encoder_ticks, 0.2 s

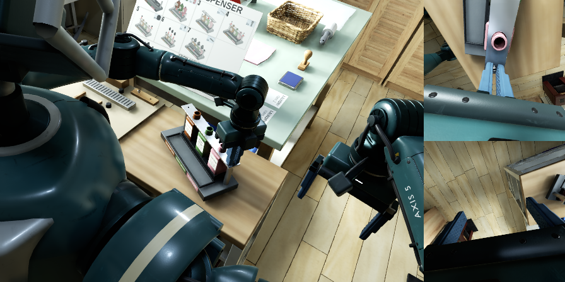R joints 111 76 -89 118 -75 106 -136, 357 -342 1080, 0 0 -100, 1 100 0, 110. L joints 83 -3 -86 69 82 -91 -46, 472 -86 923, 0 -2 -100, 89 -45 1, 8. Torso joints 389. Base. Camera -88 -310 1536, 64 34 -69, 59 -79 16
3306,2915,1040,3385,1194,3259,502,110,2988,2019,1071,2832,2978,1017,1525,8,389,0,0,2048

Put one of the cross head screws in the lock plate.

3305,2914,1039,3384,1193,3258,502,110,2998,2022,1051,2834,2988,1030,1179,5,389,0,0,2048
